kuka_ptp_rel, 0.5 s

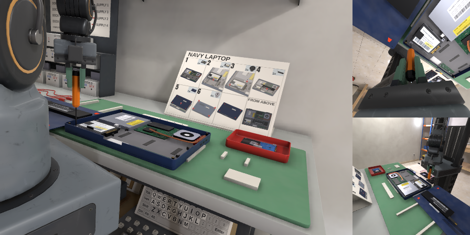R joints -45 14 121 0 45 166, 324 265 149, 0 0 -100, 86 -51 0, 18. Torso joints 540. Base. Camera -6 -317 257, 78 57 -27, 62 -78 12

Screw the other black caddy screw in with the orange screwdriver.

PTP_REL {A1 0.24, A2 -0.83, A3 -0.40, A4 0.28, A5 1.37, A6 -12.93}
GRIP(8.4)
